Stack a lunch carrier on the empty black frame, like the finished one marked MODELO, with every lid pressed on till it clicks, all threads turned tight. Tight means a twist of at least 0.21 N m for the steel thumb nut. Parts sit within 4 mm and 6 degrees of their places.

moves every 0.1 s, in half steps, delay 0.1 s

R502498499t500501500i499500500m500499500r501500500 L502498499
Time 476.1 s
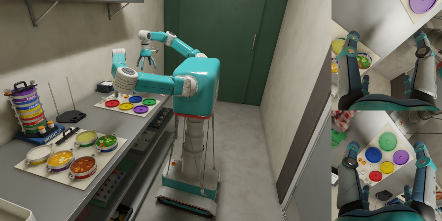C528 R463599598500600500467500405126t500427623i572500623m500572623r428500623e506558654 L435614512501600499532500595126t500573623i573500623m500427623r427500623e456572445

R502496499t500509500i491500500m500491500r509500500
R502494499t500512500i488500500m500488500r512500500
Rt500511500i489500500m500489500r511500500
Rt500508499i490500499m500490499r510500499 L502496499
R502496499t500506500i490500500m500490500r510500500
Rt500505500i489500500m500489500r511500500
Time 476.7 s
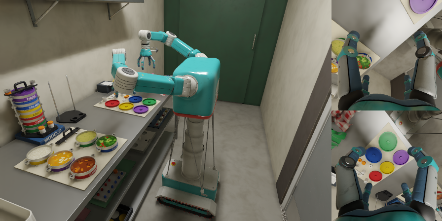C528 R463598598500600500467500406100t500442623i556500623m500556623r444500623e506558654 L435614512501600499532500595126t500573623i573500623m500427623r427500623e456572445

Rt500506500i488500500m500488500r512500500
Rt500507500i489500500m500489500r511500500
Rt500508500i489500500m500489500r511500500
R504494499t500508500i488500500m500488500r512500500
Rt500508500i488500500m500488500r512500500
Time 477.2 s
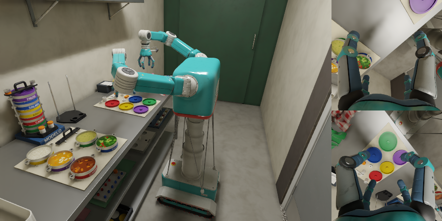C528 R463598598500600500467500406074t500452623i540500623m500540623r460500623e506558654 L435613512501600499532500595126t500573623i573500623m500427623r427500623e456572445

Rt500508500i489500500m500489500r511500500
Rt500511500i494500500m500494500r506500500
Rt500512500i496500500m500496500r504500500
Rt500502500i495500499m500495499r505500499
R502494499t500513496i479500492m500479492r521500492e496506501 L502494499
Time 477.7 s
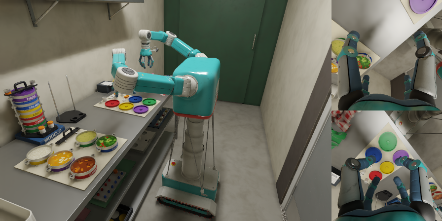C528 R463598598500600500467500406051t500466623i531500623m500531623r469500623e506558654 L435613512501600499532500595126t500573623i573500623m500427623r427500623e456572445

R502482499t500503499i496500499m500496499r504500499e488512501 L502480499e494502502
R502464499t500515496i484500494m500484494r516500494e484508501 L502464499e490498503
R502452499t500499501i511500503m500511503r489500503e483498499 L502452499e493488504
R504444499t500498502i510500503m500510503r490500503e486488494 L504444499e493480506
R504452499e490484495 L502452499e495478504
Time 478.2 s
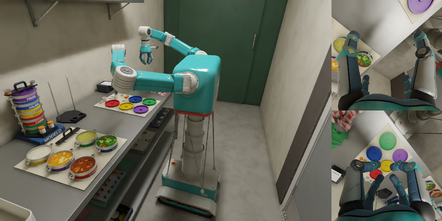C528 R463589598500600500467500406032t500475621i520500620m500520620r480500620e503558653 L435605513501600500532500595126t500573623i573500623m500427623r427500623e454569446

R502458499e493482496 L502460499e497476503
R499460498t500499500e493482496 L502460499e497476503
R502458499e493480496 L502458499e497476503
R502462499e493482496 L502460499e497476503
R502472499e491490498 L502472499e496482501
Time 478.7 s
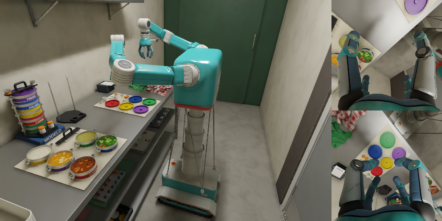C528 R463577598500600500467500406046t500470623i529500623m500529623r471500623e501552652 L435593512501600499532500595126t500573623i573500623m500427623r427500623e453562447

Re491504498 L500488500e497496503
Le498504501
L502498499
R502494499
hold
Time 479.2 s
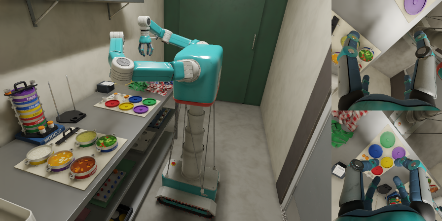C528 R463576598500600500467500406046t500470623i530500623m500530623r470500623e499553651 L435592513501600499532500595126t500573623i573500623m500427623r427500623e453562447

hold
B499500504
B498500511
B496500521
L505496496 B494500530
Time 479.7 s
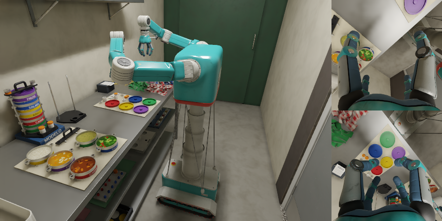C528 R462576595500600500470500405046t500470623i530500623m500530623r470500623e498553650 L437592509501600499529501596126t500573623i573500623m500427623r427500623e456562444

R503496497 B493501538
B492503545
B490504552
R499498498 L499498498 B489505561
B488506570
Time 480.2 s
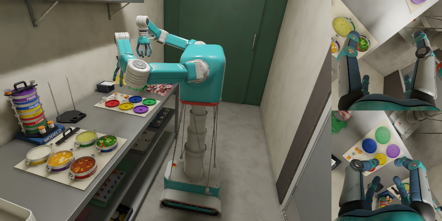C528 R461576581500600500485500401046t500470623i530500623m500530623r470500623e487553640 L449592492501600499514501599126t500573623i573500623m500427623r427500623e478562431

B487508578
R500498500500498500500 B485510586
R500498500 L502496499 B485511594
B486513602
L501498498500498500500 B486515606
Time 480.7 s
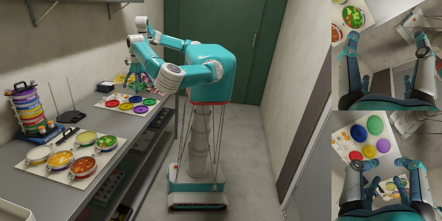C528 R463576561499600500507500400046t500470623i530500623m500530623r470500623e474553623 L471591472501600500493500600126t500573623i573500623m500427623r427500623e516562417

R499498498 B486517609
B487519610
B488522608
B488523608
B489526606
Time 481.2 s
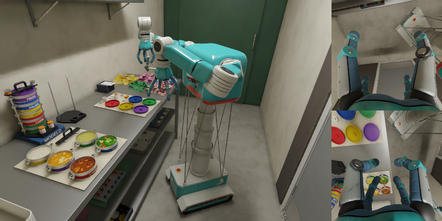C528 R470576535499600500536500407046t500470623i530500623m500530623r470500623e463553597 L504591452501600500463500593126t500573623i573500623m500427623r427500623e564562413

B489528602
B489530597
B489532591
B490534587
B491536579
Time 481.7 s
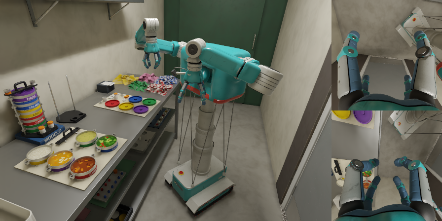C528 R483576511499600500561500421046t500470623i530500623m500530623r470500623e458553571 L539591441501600500438500579126t500573623i573500623m500427623r427500623e603562420

B492538569
L498498501 B493540558
B494542545
R498498501 B495544532
R499498502500502500500 L498498501500502500500 B496545521
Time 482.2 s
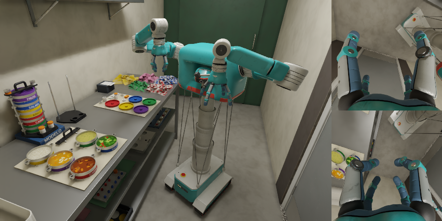C528 R491576499499600500573500431046t500470623i530500623m500530623r470500623e457553554 L557591439501600500427500568126t500573623i573500623m500427623r427500623e625562428

hold
hold
hold
L501496502
hold
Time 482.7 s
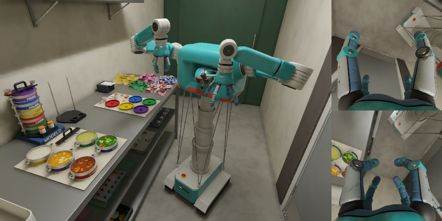C528 R492576497500600500574500433046t500470623i530500623m500530623r470500623e457553552 L560591438501600500425500566126t500573623i573500623m500427623r427500623e627562429

hold
hold
hold
hold
hold
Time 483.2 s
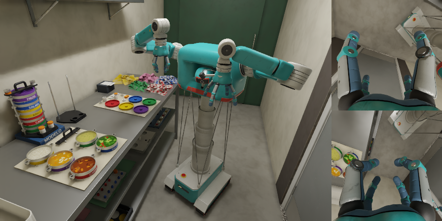C528 R492576498499600500574500432046t500470623i530500623m500530623r470500623e457553553 L559591438501600500426500567126t500573623i573500623m500427623r427500623e626562429

B500500500
B504500502
B510500509
B516500512
B524501501
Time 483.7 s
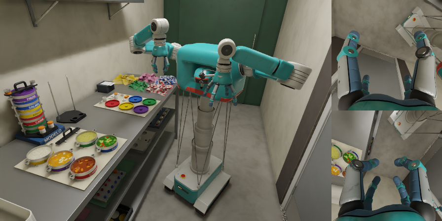C528 R491576492499600500576500435046t500470623i530500623m500530623r470500623e454553545 L561591435501600500424500564126t500573623i573500623m500427623r427500623e627562427

B532501503
B539501506
B545502510
B552502513
B557503513
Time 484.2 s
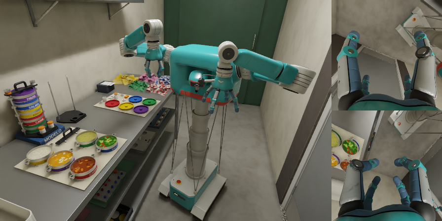C528 R483576471499600500580500440046t500470623i530500623m500530623r470500623e440553518 L555591419501600500419500559126t500573623i573500623m500427623r427500623e622562414

B562503515
B566503516
B568503516
B569504517
B570504517
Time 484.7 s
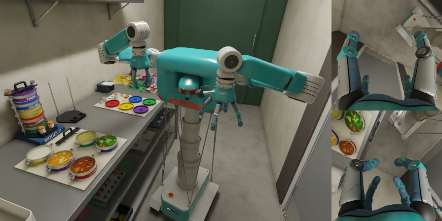C528 R470576433500600500586500450046t500470623i530500623m500530623r470500623e423553475 L548591390501600500413500550126t500573623i573500623m500427623r427500623e615562392

B569505515
B568505514
B566505511
B563506508
B560506508
